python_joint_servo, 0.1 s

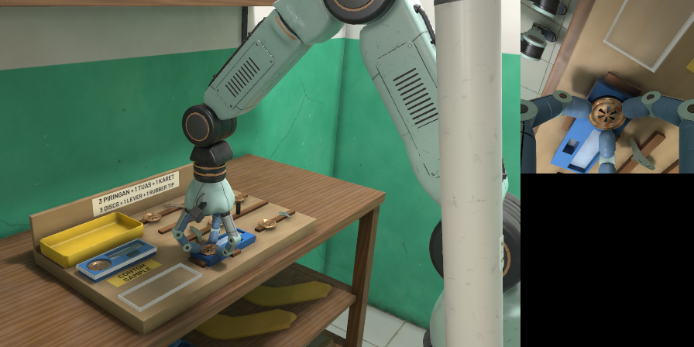R joints -8 16 111 -2 42 9, 421 57 45, 0 0 -100, 100 0 0, 34, tips 0 -26 133, 22 12 133, -21 12 133. Torso joints 164. Base. Camera -170 662 515, 58 -74 -35, -78 -63 3
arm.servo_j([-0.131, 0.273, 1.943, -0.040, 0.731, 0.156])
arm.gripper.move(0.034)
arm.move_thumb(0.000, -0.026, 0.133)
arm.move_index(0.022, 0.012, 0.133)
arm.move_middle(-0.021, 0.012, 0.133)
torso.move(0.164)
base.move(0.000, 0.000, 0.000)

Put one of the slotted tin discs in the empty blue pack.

arm.gripper.move(0.039)
arm.move_thumb(0.000, -0.030, 0.133)
arm.move_index(0.025, 0.014, 0.133)
arm.move_middle(-0.024, 0.014, 0.133)
